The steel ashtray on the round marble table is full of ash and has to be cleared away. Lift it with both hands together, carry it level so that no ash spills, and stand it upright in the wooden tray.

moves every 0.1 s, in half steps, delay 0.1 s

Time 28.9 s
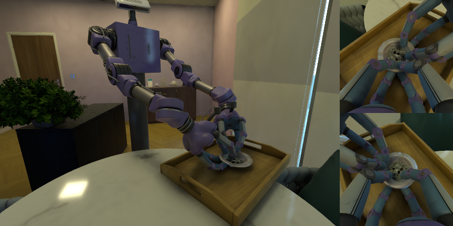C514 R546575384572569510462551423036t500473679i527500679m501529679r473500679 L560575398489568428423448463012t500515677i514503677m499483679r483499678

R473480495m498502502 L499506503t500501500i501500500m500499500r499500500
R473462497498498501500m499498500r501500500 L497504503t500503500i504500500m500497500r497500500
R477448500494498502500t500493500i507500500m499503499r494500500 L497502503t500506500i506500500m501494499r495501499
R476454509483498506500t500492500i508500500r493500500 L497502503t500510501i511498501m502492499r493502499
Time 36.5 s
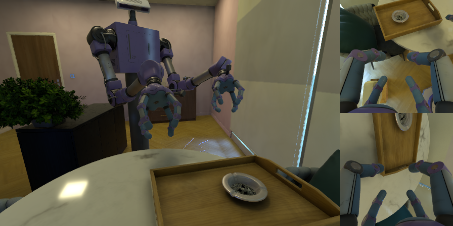C514 R490545381514572432441451436090t500445678i555500679m500555679r446500679 L569538442490574433422452459080t500550679i550500679m500450679r450500679

hold
hold
hold
hold
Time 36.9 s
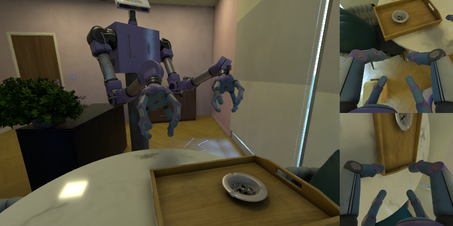C514 R490545381513572432441451436090t500445678i555500679m500555679r446500679 L569538442490574433422452459080t500550679i550500679m500450679r450500679

hold
hold
hold
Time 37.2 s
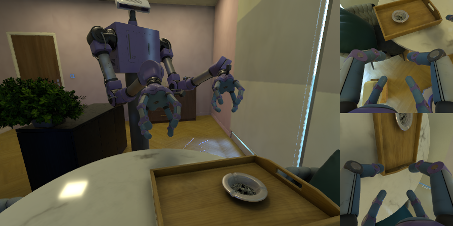C514 R490545381513572432441451436090t500445678i555500679m500555679r446500679 L569538442490574433422452459080t500550679i550500679m500450679r450500679

hold
hold
hold
hold
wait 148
done
